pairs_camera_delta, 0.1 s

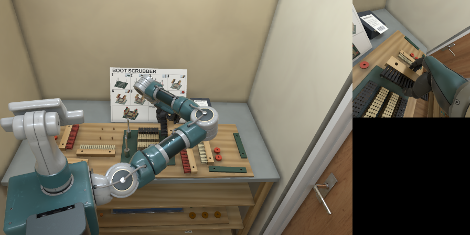R -42 13 1234, -8 79 61, 99 1 11, 55, tips 16 11 124, 24 81 125, 6 81 125, -10 43 56, -22 41 51. Base. Camera 996, 7 -76 -64

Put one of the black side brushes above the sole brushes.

position x=+0 y=+1 z=+1 grip=-15 thumb thumb_x=+1 thumb_y=+22 thumb_z=-3 index index_x=-1 index_y=-11 index_z=-1 middle middle_x=+0 middle_y=-11 middle_z=-3 ring ring_x=+0 ring_y=+0 ring_z=+0 little little_x=+0 little_y=+0 little_z=+1 | base forward=+0 left=+0 turn_left=+0.0
